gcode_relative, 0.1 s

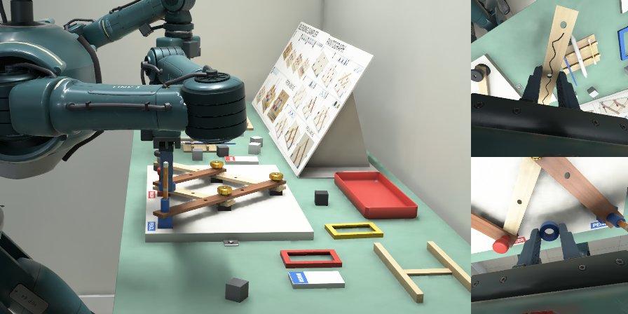R 277 -48 50, 0 0 -100, 0 -100 0, 30. L 310 412 140, 0 0 -100, 64 77 0, 25. Base. Camera 260 -1401 442, 10 96 -25, 100 -10 2

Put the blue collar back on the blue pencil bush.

T1 G91 G1 X0.2 Y-0.1 Z22.9 A0.0 B0.0 C0.0 S24.2
T2 G91 G1 X0.0 Y0.0 Z0.0 A0.0 B0.0 C0.0 S19.0
